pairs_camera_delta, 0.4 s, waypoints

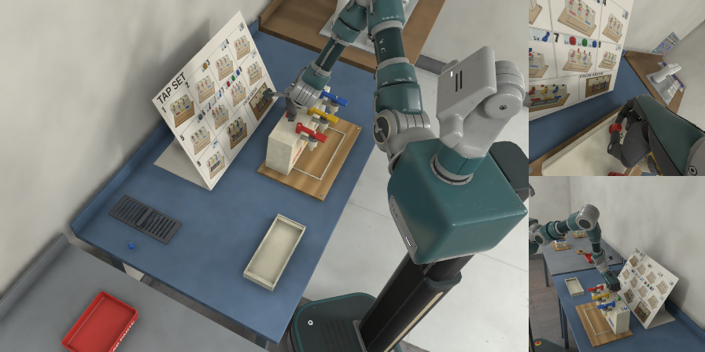R 80 -197 1488, -7 60 80, -5 -80 60, 5, tips 18 32 106, 19 59 108, 6 45 65, -10 42 57, -22 41 52. Base. Camera 2042, 7 -59 -80

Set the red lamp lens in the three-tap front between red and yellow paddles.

position x=+0 y=+2 z=+3 rotation rx=-0.1 ry=+0.0 rz=+0.0 grip=+2 thumb thumb_x=+0 thumb_y=-2 thumb_z=+0 index index_x=+0 index_y=+1 index_z=+0 middle middle_x=+0 middle_y=+0 middle_z=+0 ring ring_x=+0 ring_y=+0 ring_z=+0 little little_x=+0 little_y=+0 little_z=+1 | base forward=+0 left=+0 turn_left=+0.0
